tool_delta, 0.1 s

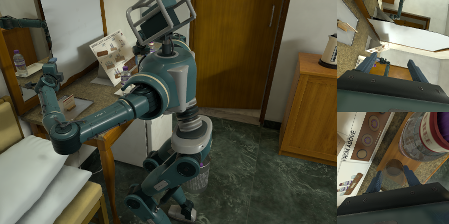R -197 728 1860, -8 98 16, 91 1 41, 57. L -502 485 1145, -16 8 98, 2 -100 8, 85. Base. Camera 1580, 0 53 85, 100 0 0

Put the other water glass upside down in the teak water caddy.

R498500506500500500489 L500500500 B500500500
